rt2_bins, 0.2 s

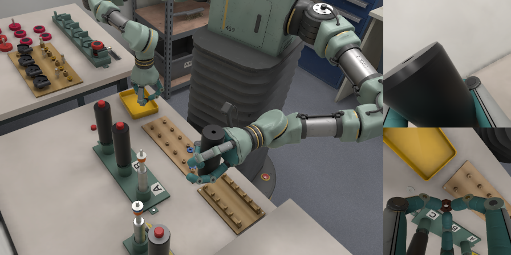R 380 -187 121, 0 1 -100, 9 100 1, 17, tips 0 -18 132, 14 8 132, -14 8 132. L 654 192 322, 92 -40 0, -40 -92 0, 30, tips 0 -15 123, 19 -14 147, -28 -14 147. Base. Camera 1047 434 871, -61 -39 -69, -59 81 7

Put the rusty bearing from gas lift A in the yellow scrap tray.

0 111 97 112 127 128 136 250 128 128 128 128 128 129 128 127 128 128 128 128 128 128 128 190 128 128 128 128 128 128 128 128 128 128 128 128
